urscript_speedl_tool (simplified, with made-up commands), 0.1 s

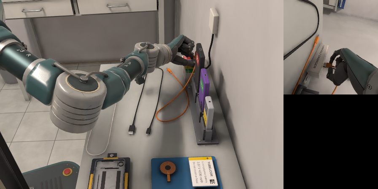R 150 535 835, 89 45 5, 1 -12 99, 4, tips 16 33 107, 21 59 109, 6 45 63, -10 43 56, -22 42 51. Base. Camera 597, -4 63 78, 100 6 0

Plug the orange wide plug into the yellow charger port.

speedl(in_tool([0.010, -0.002, 0.009, 0.00, 0.00, 0.00]), a=5)
rq_move(255)
set_thumb([0.000, 0.000, 0.000])
set_index([0.000, 0.000, 0.000])
set_middle([0.000, 0.000, 0.000])
set_ring([0.000, 0.000, 0.000])
set_little([0.000, 0.000, 0.000])
set_base([0.000, 0.000, 0.00])
